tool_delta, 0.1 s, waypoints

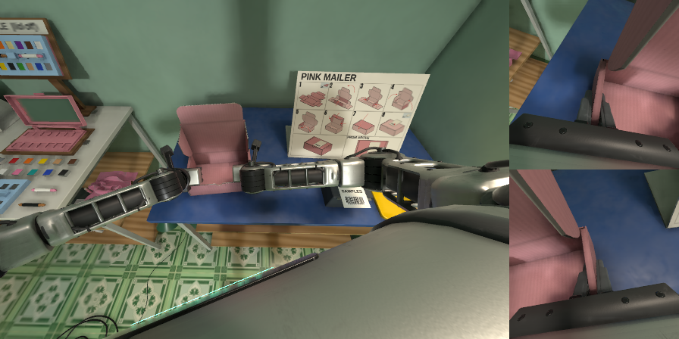R -17 504 363, -6 73 68, 100 0 9, 10. L -226 502 345, -7 72 69, 100 0 10, 10. Base. Head -19 55. Camera 1313, 0 82 58, 100 0 0

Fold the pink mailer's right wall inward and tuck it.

R490502512499503500498 L492500507500502500499 B500500500 E504497
